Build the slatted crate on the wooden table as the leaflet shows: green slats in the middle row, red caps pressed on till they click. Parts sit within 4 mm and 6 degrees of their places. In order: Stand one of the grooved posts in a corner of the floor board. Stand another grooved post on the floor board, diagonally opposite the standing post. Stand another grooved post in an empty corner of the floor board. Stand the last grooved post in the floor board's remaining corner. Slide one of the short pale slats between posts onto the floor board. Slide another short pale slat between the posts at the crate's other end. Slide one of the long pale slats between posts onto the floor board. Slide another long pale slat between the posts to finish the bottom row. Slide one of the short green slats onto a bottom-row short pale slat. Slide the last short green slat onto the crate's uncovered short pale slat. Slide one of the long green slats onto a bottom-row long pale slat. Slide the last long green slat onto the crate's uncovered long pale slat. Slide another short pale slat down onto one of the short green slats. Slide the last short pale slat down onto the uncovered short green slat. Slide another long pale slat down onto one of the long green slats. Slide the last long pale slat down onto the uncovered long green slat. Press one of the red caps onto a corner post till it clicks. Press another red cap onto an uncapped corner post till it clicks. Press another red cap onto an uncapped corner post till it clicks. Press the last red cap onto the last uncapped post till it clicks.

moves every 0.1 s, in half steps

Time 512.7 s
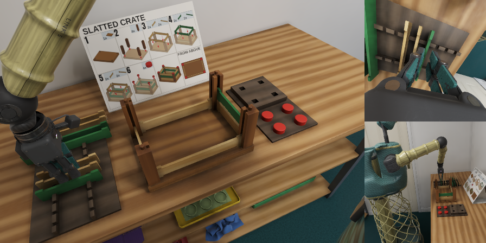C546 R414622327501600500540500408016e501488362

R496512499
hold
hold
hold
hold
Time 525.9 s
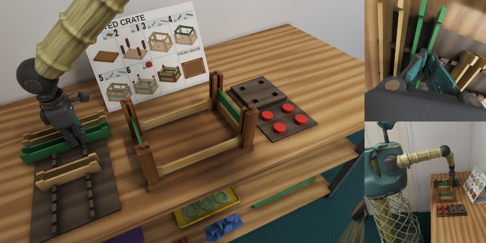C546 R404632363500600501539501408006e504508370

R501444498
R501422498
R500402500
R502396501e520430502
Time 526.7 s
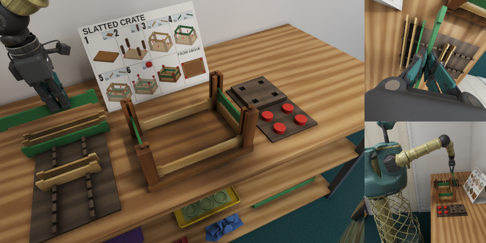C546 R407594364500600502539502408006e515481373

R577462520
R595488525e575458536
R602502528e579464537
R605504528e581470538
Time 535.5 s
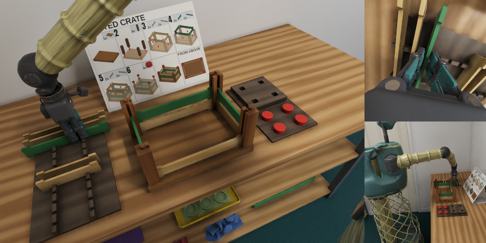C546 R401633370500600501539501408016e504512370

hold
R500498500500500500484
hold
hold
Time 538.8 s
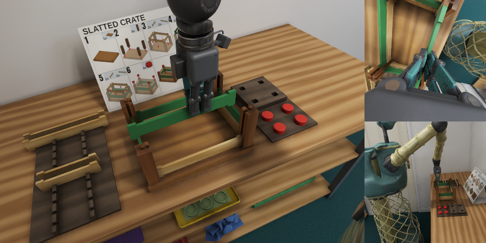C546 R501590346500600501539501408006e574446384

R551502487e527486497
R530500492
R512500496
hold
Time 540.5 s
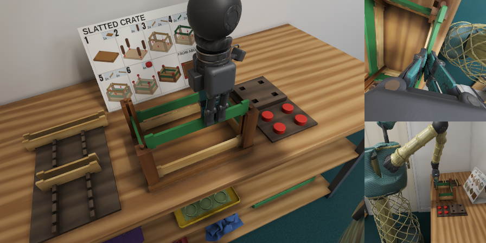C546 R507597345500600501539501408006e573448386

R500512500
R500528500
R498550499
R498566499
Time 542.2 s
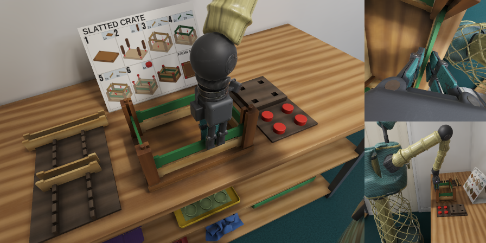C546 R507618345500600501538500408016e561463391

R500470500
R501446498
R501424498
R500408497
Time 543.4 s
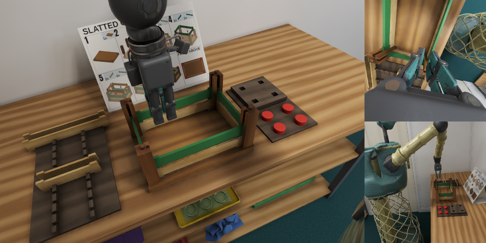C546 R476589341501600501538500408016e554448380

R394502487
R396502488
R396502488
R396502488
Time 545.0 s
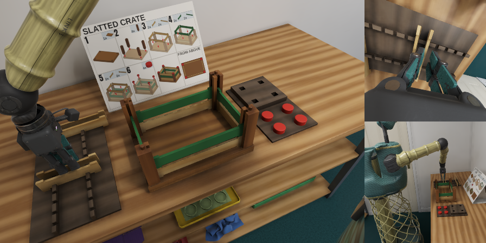C546 R411622333501600501539500408016e502492364

hold
hold
hold
hold
R502510501
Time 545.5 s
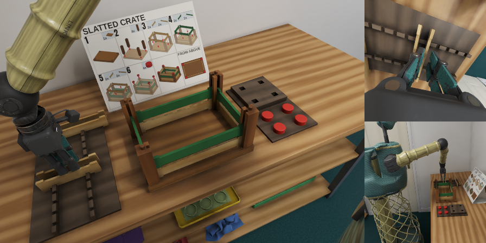C546 R411623333500600501539501408016e501492364

R502522501
R500534500
R499540502
R500536500
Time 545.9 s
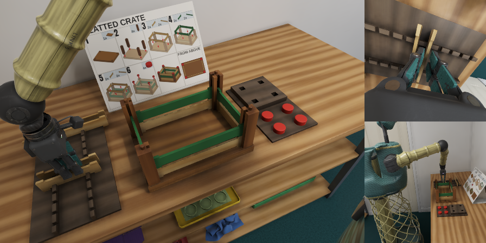C546 R411630334500600501539501408016e500497364

R501522498
R500508500
hold
hold
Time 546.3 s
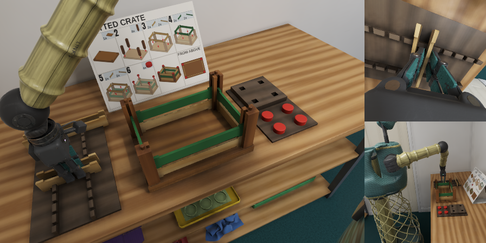C546 R411633334500600501539501408016e499499364

R498500499500500500484
hold
R501500498
hold
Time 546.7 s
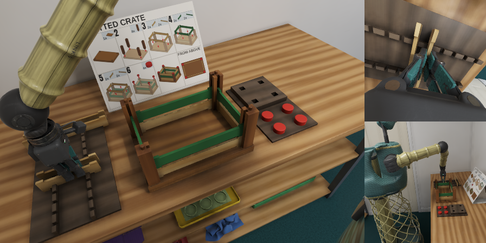C546 R411633334500600501539501408006e499499364

hold
hold
R500486500e501482496
R500470500e504474498
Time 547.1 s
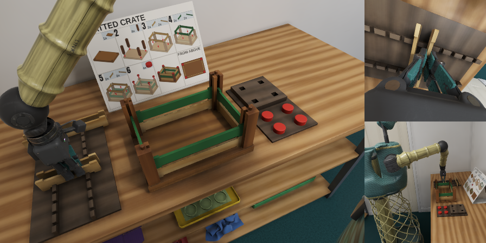C546 R411631334500600501539501408006e499498363

R500444500e514462505
R500422500500498500500e518450505
R503404500500486500500e526440508
R506396502500474500500e536440515
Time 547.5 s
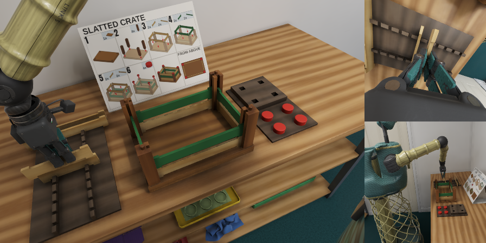C546 R411613334499600501545501411006e503487364

R517396507498468499500e544442521
R532402513498466499500
R553416523498464499500
R572434529500464497500
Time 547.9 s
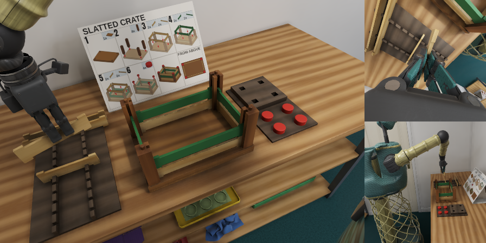C546 R420593337499600501567501426006e516474371

R588462535500466497500
R596484541501466498500
R599496543498464499500
R600500542498464499500e588488545
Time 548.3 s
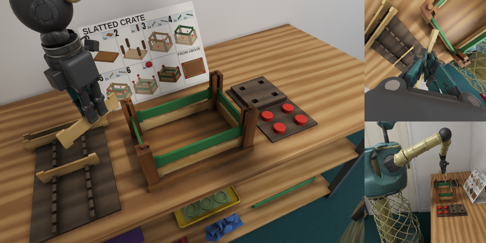C546 R441589346499600500584501446006e535468382

R600504542500466497500
R600502539501466498500
R599502540501466498500
R600502542500466497500
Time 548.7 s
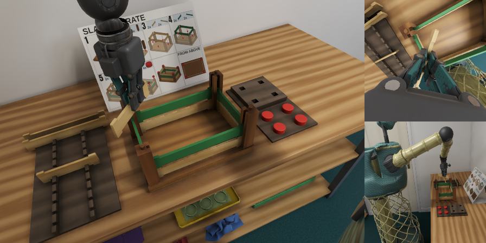C546 R463589355499600501595501470006e555466390

R600504542500464497500
R599504540501464498500
R599502540501466498500
R599502540500466497500
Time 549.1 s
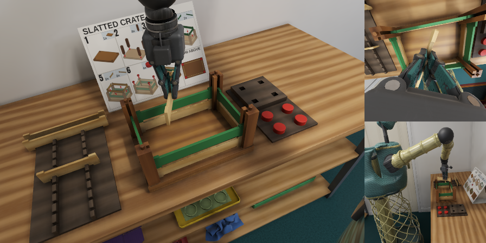C546 R485590364499600501600501496006e578467397

R599502540500466497500
R599504540501466498500
R597502539501466498500
R596502538501468498500
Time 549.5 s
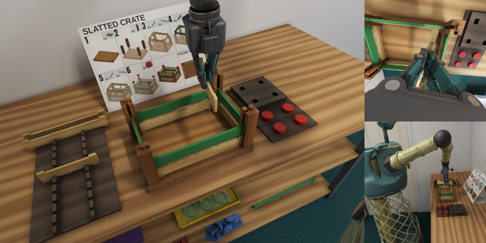C546 R507590373499600501597500522006e604470399

R583502534501472498500
R566502527501476498500
R545502520500484497500
R526500511500490497500
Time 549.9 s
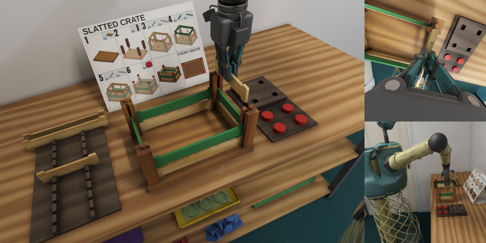C546 R520591379500600500593500537006e622473397

R512500504
hold
hold
hold
hold
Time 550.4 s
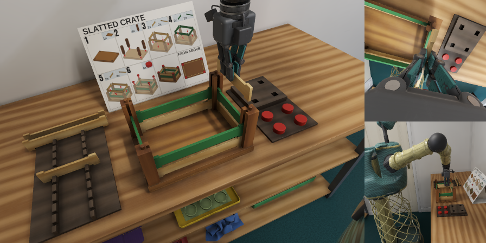C546 R521591379500600500592500538006e624473397

R498508499
R497516500
R497520500
R500522500
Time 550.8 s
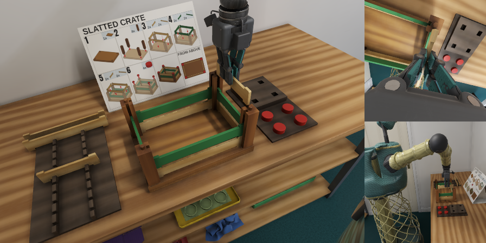C546 R520594379500600500592500538006e622474398

R501520498
R501514498
R498508499
hold
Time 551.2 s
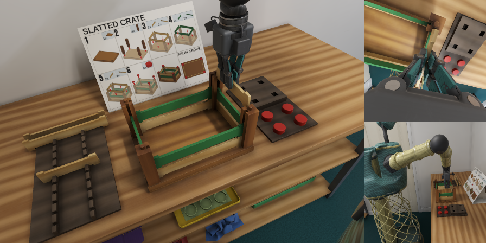C546 R521597379500600500592500538006e621476398

hold
hold
R500508500
R500520500
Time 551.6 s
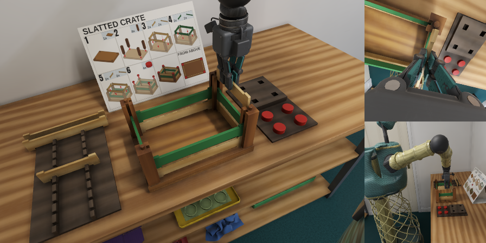C546 R521599379500600500592500538006e620476399

R500532500
R500538500
R498530499
R500518497
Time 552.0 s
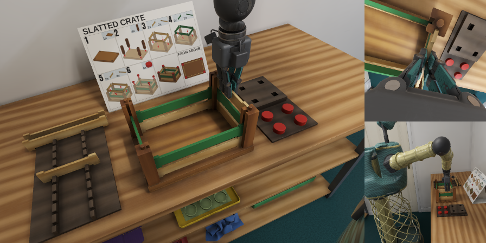C546 R520606379500600500592500538006e617479400

R501508498
R501502498500500500510
hold
R498500499
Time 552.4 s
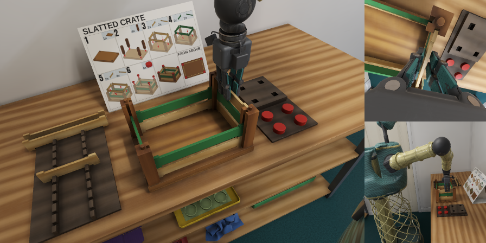C546 R521606379500600500592500538016e617479401

hold
hold
hold
R500486500
R500470500
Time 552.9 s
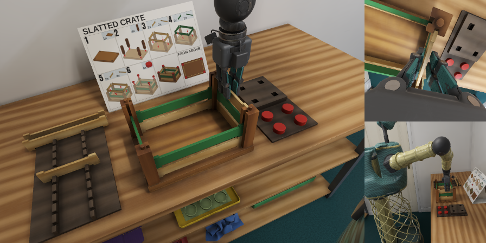C546 R521604379500600500592500538016e617479400

R498444499
R493426495
R463432486500508500500
R430454475500518500500e438472501
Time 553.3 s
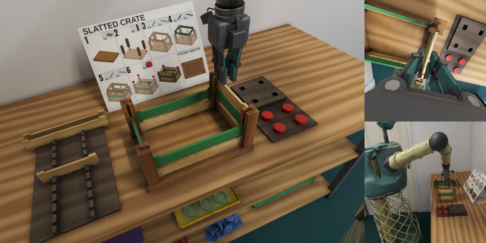C546 R515590377500600501594500534016e619472398

R406478470500528500500
R401494467500534500500
R401498464500534500500
R401500464499536502500
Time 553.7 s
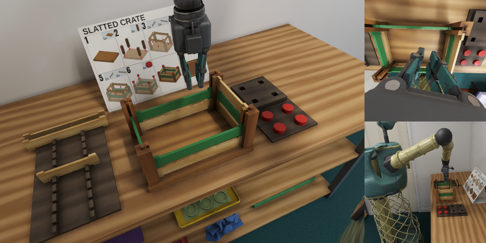C546 R494589370500600501600499510016e595468398

R398500464499536502500
R399502466499536502500
R398502467499536502500
R399502466500536500500
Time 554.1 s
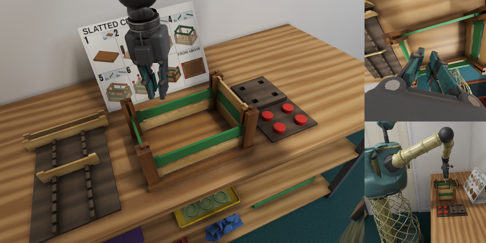C546 R471589362501600500598499482016e570467395

R399500466502534501500
R399500466500534503500
R399502466500536503500
R401502467500536503500
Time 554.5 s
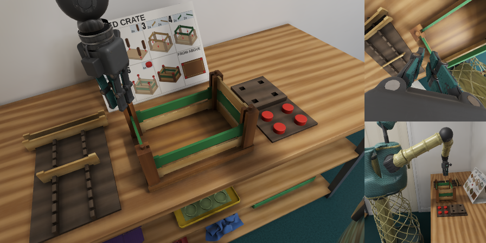C546 R449590355501600501590500456016e548467388

R399500466500536503500
R399502466499536502500
R405516467500534500500
R412534472502534501500
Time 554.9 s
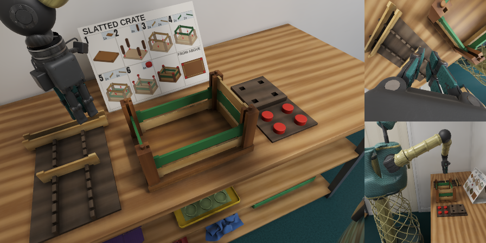C546 R427592347501600500575499434016e528471379

R424560476500536503500
R439580482500536503500e428546464
R452592485502536501500e434552465
R456590486502534501500e443556470
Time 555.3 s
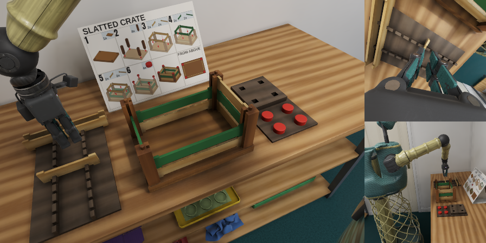C546 R414609342501600500554500416016e511482371

R464580489500530503500
R471564492500524503500
R482546497502516501500
R490528500502510501500
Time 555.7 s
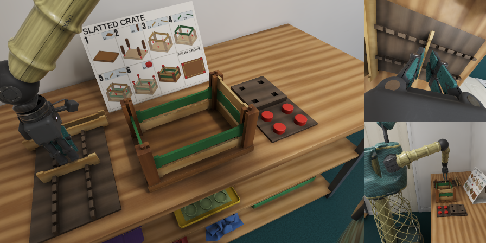C546 R408622341501600501540500408016e503493366

R496512499
hold
hold
hold
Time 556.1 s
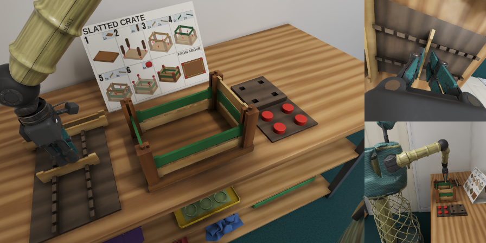C546 R408623340500600501539501408016e502494365

R500500500
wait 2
R500510500
R500520500
R500534500
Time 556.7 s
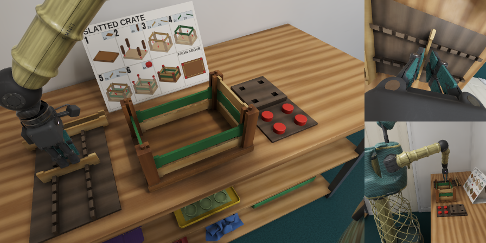C546 R408626341500600501539501408016e501496365

R500542500
R500536500
R500522500
R501510498
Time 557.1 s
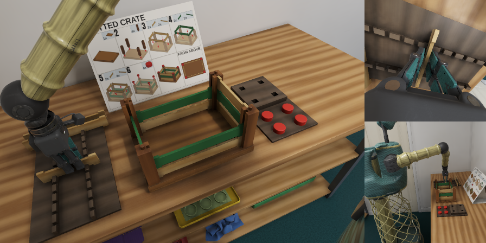C546 R408633341500600501539501408016e500501365

hold
hold
R500498500500500500484
hold
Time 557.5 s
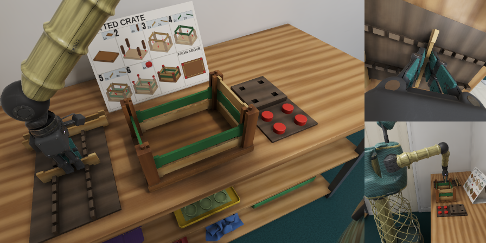C546 R408633341500600501539501408007e500501365

hold
hold
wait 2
R500486500
R500470500
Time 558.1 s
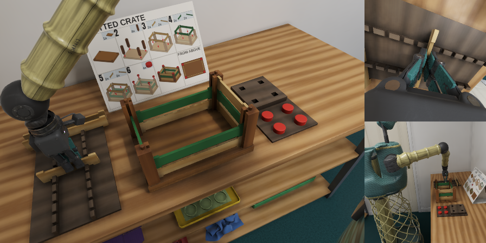C546 R408632341500600501539501408006e500501365

R500442500e510454500
R501422498500498500500
R500420500500484500500
R502434501500470500500
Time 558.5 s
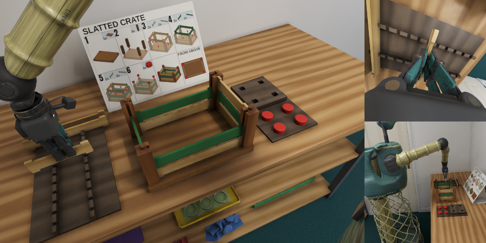C546 R408617341500600501543501410006e504490366

R504444501498464499500
R506444502498462499500
R510442503500462500500
R516444502501464498500
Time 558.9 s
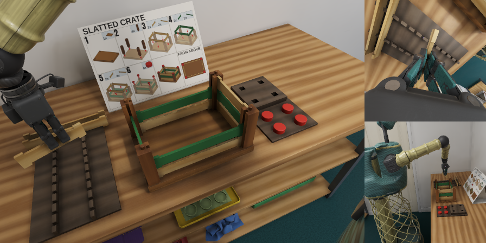C546 R409604341499600501567501426006e509484370

R523448506501464498500
R530454506498462499500
R537460509498462499500
R545466510500464500500e543474523
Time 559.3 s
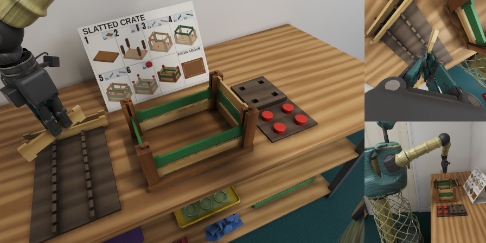C546 R416594343500600501585501448006e517479375

R549474510500464500500e544476524
R552484513500462497500e546486528
R554492514500462497500
R557498513500464500500
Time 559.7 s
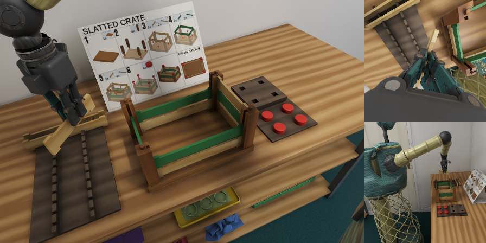C546 R427590345500600501597500475006e528475380

R557500513500464500500
R557502513500462497500
R555502512500462497500
R555502512500464500500
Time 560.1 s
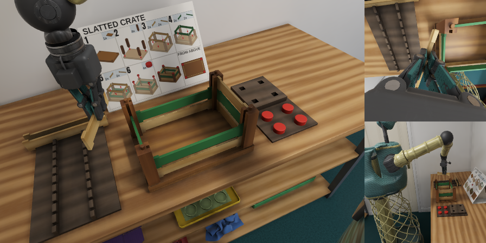C546 R440590348500600501600500503006e539475387

R554502514500464500500
R554502514500464500500
R548502512501468498500
R539502508501474498500
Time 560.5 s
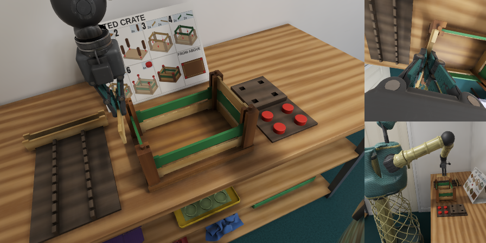C546 R452591351499600501595500530006e549475392

R525502506501482498500
R515500503498490499500
R507498500498496499500
hold
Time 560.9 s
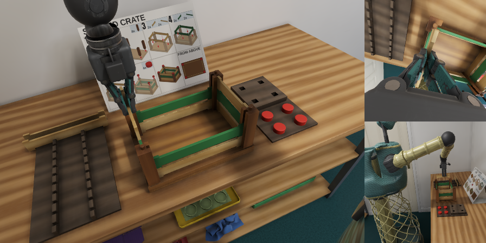C546 R456591352500600500592500539006e553475393

hold
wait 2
R500500500
hold
hold
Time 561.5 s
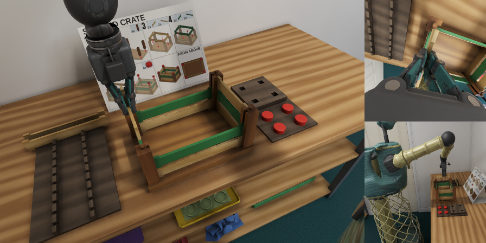C546 R456591352500600500592500538006e553475393

R500508500
R500518500
R500522500
R500522500
